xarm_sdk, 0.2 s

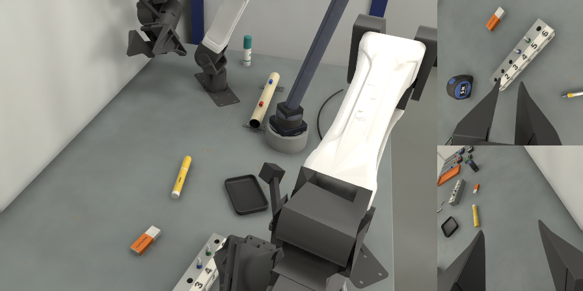R 270 -271 169, 57 70 -44, 67 -70 -25, 75. L 310 339 129, 35 -51 -79, -80 29 -53, 26. Camera 459 650 613, -31 -71 -63, -92 39 0
right.set_servo_cartesian([270.4, -271.2, 168.8, -150.8, -59.7, 18.0])
right.set_gripper_position(850)
left.set_servo_cartesian([309.6, 338.9, 128.8, -145.9, -17.7, -121.5])
left.set_gripper_position(294)

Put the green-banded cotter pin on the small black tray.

left.set_servo_cartesian([309.1, 334.3, 127.8, -146.3, -12.3, -127.1])
